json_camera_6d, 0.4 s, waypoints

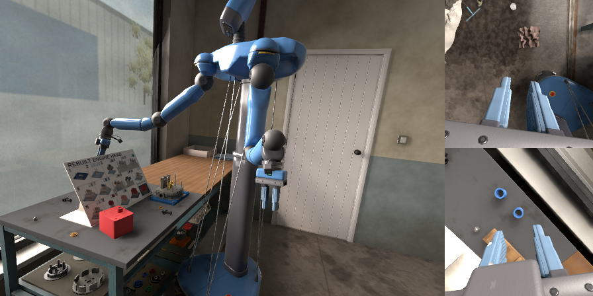R -773 60 1320, -28 96 0, -62 -18 76, 39. L 162 196 712, -6 100 -1, -84 -4 53, 24. Base. Camera 527, 8 -98 -17
{"right": {"position": [-0.773, 0.060, 1.320], "rotation": [-0.732, -0.209, -0.648, -0.623, -0.180, 0.761], "gripper": 0.039}, "left": {"position": [0.162, 0.196, 0.712], "rotation": [-0.533, -0.037, -0.846, -0.844, -0.045, 0.534], "gripper": 0.024}, "base": [0.000, 0.000, 0.000]}

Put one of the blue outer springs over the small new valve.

{"right": {"position": [-0.781, 0.170, 1.336], "rotation": [-0.730, -0.210, -0.651, -0.623, -0.188, 0.759], "gripper": 0.039}, "left": {"position": [0.155, 0.289, 0.727], "rotation": [-0.533, -0.037, -0.845, -0.844, -0.044, 0.534], "gripper": 0.024}, "base": [0.000, 0.000, 0.000]}
